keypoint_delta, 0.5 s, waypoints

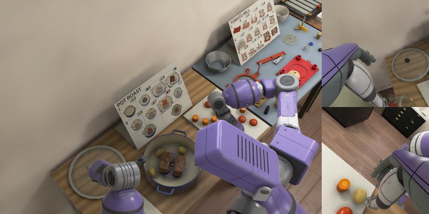R 312 1350 808, 0 100 0, 79 0 -61, 45, tips 15 16 124, 24 77 126, 7 77 126, -10 40 66. L -182 1029 452, 0 100 0, 81 0 -59, 96, tips 15 12 123, 23 -106 124, 6 -106 125, -10 -40 67. Base. Camera 2196, -1 81 58, 100 1 0

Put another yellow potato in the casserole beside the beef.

R499570502495501504506501495t500498500i500504500m500504500r500500499 L500500500t500500500i499500500m500500500r500500500 B500500500
